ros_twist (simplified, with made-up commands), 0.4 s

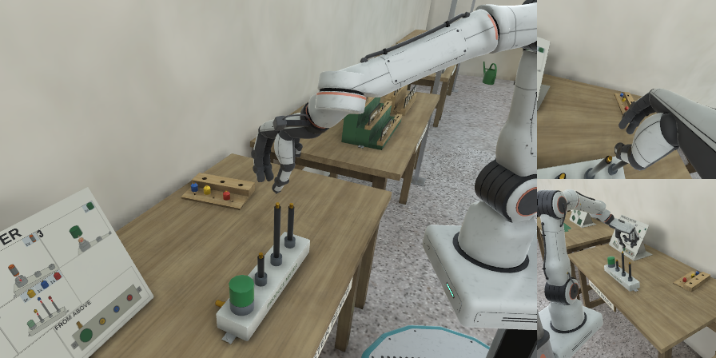R 610 2 266, 14 -4 -99, 54 -83 11, 30, tips 21 41 176, 34 92 178, 9 92 178, -14 57 94, -31 56 84. Base. Camera 585 794 697, 3 -88 -48, -100 -5 1

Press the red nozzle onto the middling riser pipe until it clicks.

twist: {linear: {x: 0.095, y: -0.198, z: -0.070}, angular: {x: -0.08, y: 0.11, z: 0.63}}
gripper: {position: 0.030}
thumb: {thumb_x: 0.000, thumb_y: 0.000, thumb_z: 0.000}
index: {index_x: 0.000, index_y: 0.000, index_z: 0.000}
middle: {middle_x: 0.000, middle_y: 0.000, middle_z: 0.000}
ring: {ring_x: 0.000, ring_y: 0.000, ring_z: 0.000}
little: {little_x: 0.000, little_y: 0.000, little_z: 0.000}
cmd_vel: {linear: {x: 0.000, y: 0.000}, angular: {z: 0.000}}
